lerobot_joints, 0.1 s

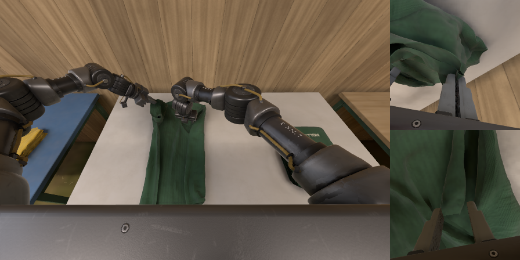R joints 77 -13 -96 48 -74 -26 163, 615 38 53, 32 -8 -94, -24 -97 0, 36. L joints 84 41 -98 80 -42 4 60, 682 236 145, 38 -45 -80, 89 40 20, 3. Torso joints 775. Base. Head 0 55. Camera 122 0 660, 57 0 -82, 0 -100 0
{"right_j1.pos": 76.8, "right_j2.pos": -13.1, "right_j3.pos": -96.3, "right_j4.pos": 48.1, "right_j5.pos": -73.5, "right_j6.pos": -26.2, "right_j7.pos": 163.3, "right_grip.pos": 32, "left_j1.pos": 84.2, "left_j2.pos": 40.7, "left_j3.pos": -97.8, "left_j4.pos": 80.2, "left_j5.pos": -42.0, "left_j6.pos": 4.0, "left_j7.pos": 60.5, "left_grip.pos": 2, "t1.pos": 775.2, "forward.pos": 0.0, "left.pos": 0.0, "turn_left.pos": 0.0, "pan.pos": 0.0, "tilt.pos": 55.1}

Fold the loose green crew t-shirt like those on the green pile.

{"right_j1.pos": 75.0, "right_j2.pos": -13.6, "right_j3.pos": -97.6, "right_j4.pos": 44.9, "right_j5.pos": -70.4, "right_j6.pos": -26.1, "right_j7.pos": 160.5, "right_grip.pos": 32, "left_j1.pos": 84.2, "left_j2.pos": 40.7, "left_j3.pos": -97.8, "left_j4.pos": 80.2, "left_j5.pos": -42.0, "left_j6.pos": 4.1, "left_j7.pos": 60.4, "left_grip.pos": 0, "t1.pos": 775.2, "forward.pos": -0.1, "left.pos": 0.0, "turn_left.pos": 0.0, "pan.pos": 0.0, "tilt.pos": 55.1}
